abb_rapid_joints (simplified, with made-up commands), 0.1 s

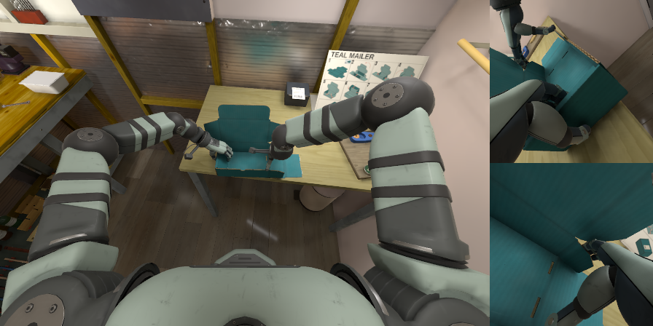R joints 112 10 39 102 44 20 18, 528 -104 916, -4 12 -99, 95 -30 -8, 81, tips 12 -32 88, 17 110 90, 3 111 91, -11 111 88. L joints 89 27 61 69 31 -35 -123, 539 103 886, 0 -2 -100, 0 100 -2, 37, tips 13 -20 104, 17 -69 105, 4 -70 105, -10 -69 102. Torso joints 804. Base. Head 0 58. Camera 122 1 1523, 53 0 -85, 0 -100 0
T_ROB_R: MoveAbsJ [112.3,9.7,38.9,102.2,44.0,20.2,17.9], v10, fine, tool0;
T_ROB_R: g_MoveTo 80.6;
T_ROB_R: Set_thumb [12.3,-31.6,88.5];
T_ROB_R: Set_index [17.4,110.3,90.1];
T_ROB_R: Set_middle [3.2,110.7,90.9];
T_ROB_R: Set_ring [-10.8,111.2,87.5];
T_ROB_L: MoveAbsJ [89.4,27.3,61.1,69.0,31.0,-34.6,-123.4], v10, fine, tool0;
T_ROB_L: g_MoveTo 37.2;
T_ROB_L: Set_thumb [12.8,-19.7,103.9];
T_ROB_L: Set_index [17.1,-69.2,104.9];
T_ROB_L: Set_middle [3.7,-69.8,105.1];
T_ROB_L: Set_ring [-10.4,-69.3,102.1];
Set_torso [804.0];
Set_base [0.0,0.0,0.0];
Set_head [0.0,57.9];

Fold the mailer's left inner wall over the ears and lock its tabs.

T_ROB_R: MoveAbsJ [111.3,9.0,38.2,102.3,44.0,22.4,18.4], v40, fine, tool0;
T_ROB_R: Set_thumb [10.5,-23.6,95.2];
T_ROB_R: Set_index [18.5,108.3,90.8];
T_ROB_R: Set_middle [3.2,110.5,91.0];
T_ROB_R: Set_ring [-10.7,111.0,87.7];
T_ROB_L: MoveAbsJ [88.9,26.6,60.7,67.9,30.8,-34.7,-123.6], v60, fine, tool0;
T_ROB_L: g_MoveTo 30.7;
T_ROB_L: Set_thumb [12.8,-21.9,103.4];
T_ROB_L: Set_index [17.1,-65.3,104.9];
T_ROB_L: Set_middle [3.7,-65.8,105.1];
T_ROB_L: Set_ring [-10.4,-68.4,102.2];
Set_base [0.0,-0.1,0.0];
